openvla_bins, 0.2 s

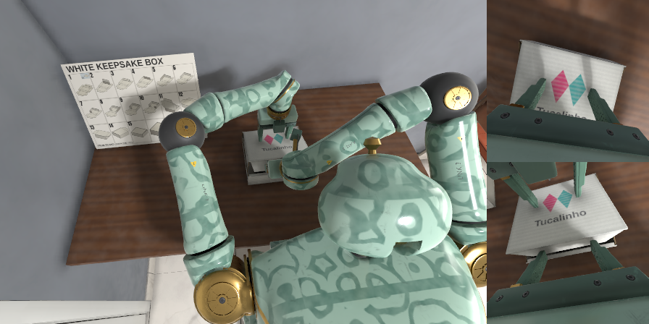R 118 11 745, -4 -3 100, 99 -12 3, 81. L 101 -87 808, 1 49 87, 99 -11 5, 79. Base. Camera 764, -2 -50 -87

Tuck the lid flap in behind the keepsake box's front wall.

128 128 128 128 128 128 188 128 128 128 128 128 128 184 128 128 128
